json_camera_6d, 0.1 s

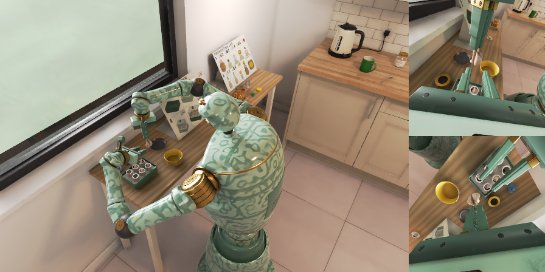R -289 0 1481, -1 76 65, -91 26 -31, 4. L -309 69 1455, 43 -20 88, 87 33 -36, 26. Base. Camera 1983, 0 -75 -66
{"right": {"position": [-0.289, 0.000, 1.481], "rotation": [0.409, 0.596, -0.691, -0.912, 0.262, -0.315], "gripper": 0.004}, "left": {"position": [-0.309, 0.069, 1.455], "rotation": [0.215, -0.923, -0.320, 0.875, 0.327, -0.357], "gripper": 0.026}, "base": [0.000, 0.000, 0.000]}

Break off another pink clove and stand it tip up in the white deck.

{"right": {"position": [-0.289, 0.000, 1.480], "rotation": [0.276, 0.628, -0.727, -0.961, 0.175, -0.214], "gripper": 0.000}, "left": {"position": [-0.308, 0.062, 1.454], "rotation": [0.202, -0.919, -0.339, 0.877, 0.324, -0.354], "gripper": 0.026}, "base": [0.000, 0.000, 0.000]}
